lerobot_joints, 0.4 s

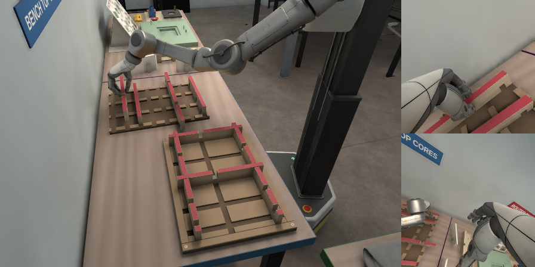R joints 91 56 -52 104 -107 96 -117, 597 -111 1356, 0 0 -100, 100 0 0, 104, tips 9 -10 133, 25 112 135, 7 113 135, -11 113 131. L joints 48 10 -34 55 5 -66 56, 817 142 928, 0 0 -100, -96 -28 0, 10, tips 16 -37 134, 24 -63 135, 7 -63 135, -11 -63 131. Torso joints 875. Base. Camera 428 1145 1526, 5 -78 -63, -100 -6 -1
{"right_j1.pos": 90.9, "right_j2.pos": 56.2, "right_j3.pos": -52.2, "right_j4.pos": 103.7, "right_j5.pos": -107.2, "right_j6.pos": 96.1, "right_j7.pos": -116.5, "right_grip.pos": 100, "right_thumb_x.pos": 8.8, "right_thumb_y.pos": -10.0, "right_thumb_z.pos": 133.1, "right_index_x.pos": 24.9, "right_index_y.pos": 112.2, "right_index_z.pos": 134.9, "right_middle_x.pos": 6.5, "right_middle_y.pos": 112.7, "right_middle_z.pos": 135.3, "right_ring_x.pos": -11.4, "right_ring_y.pos": 113.1, "right_ring_z.pos": 131.3, "left_j1.pos": 48.1, "left_j2.pos": 10.5, "left_j3.pos": -34.0, "left_j4.pos": 55.0, "left_j5.pos": 5.3, "left_j6.pos": -66.4, "left_j7.pos": 55.7, "left_grip.pos": 9, "left_thumb_x.pos": 16.4, "left_thumb_y.pos": -37.2, "left_thumb_z.pos": 134.1, "left_index_x.pos": 24.4, "left_index_y.pos": -63.3, "left_index_z.pos": 135.2, "left_middle_x.pos": 6.6, "left_middle_y.pos": -63.1, "left_middle_z.pos": 135.0, "left_ring_x.pos": -11.3, "left_ring_y.pos": -62.6, "left_ring_z.pos": 131.5, "t1.pos": 874.9, "forward.pos": 0.0, "left.pos": 0.0, "turn_left.pos": 0.0}

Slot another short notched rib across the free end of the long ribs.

{"right_j1.pos": 91.0, "right_j2.pos": 56.1, "right_j3.pos": -52.2, "right_j4.pos": 103.7, "right_j5.pos": -107.2, "right_j6.pos": 96.2, "right_j7.pos": -116.5, "right_grip.pos": 100, "right_thumb_x.pos": 8.8, "right_thumb_y.pos": -9.9, "right_thumb_z.pos": 133.1, "right_index_x.pos": 24.9, "right_index_y.pos": 112.2, "right_index_z.pos": 134.9, "right_middle_x.pos": 6.5, "right_middle_y.pos": 112.7, "right_middle_z.pos": 135.4, "right_ring_x.pos": -11.4, "right_ring_y.pos": 113.0, "right_ring_z.pos": 131.4, "left_j1.pos": 46.9, "left_j2.pos": 14.6, "left_j3.pos": -33.0, "left_j4.pos": 66.6, "left_j5.pos": 8.5, "left_j6.pos": -74.0, "left_j7.pos": 52.4, "left_grip.pos": 0, "left_thumb_x.pos": 17.3, "left_thumb_y.pos": -58.2, "left_thumb_z.pos": 126.2, "left_index_x.pos": 22.7, "left_index_y.pos": -50.6, "left_index_z.pos": 130.5, "left_middle_x.pos": 6.2, "left_middle_y.pos": -56.6, "left_middle_z.pos": 131.6, "left_ring_x.pos": -11.2, "left_ring_y.pos": -60.2, "left_ring_z.pos": 130.7, "t1.pos": 874.6, "forward.pos": 0.1, "left.pos": -0.1, "turn_left.pos": 0.0}
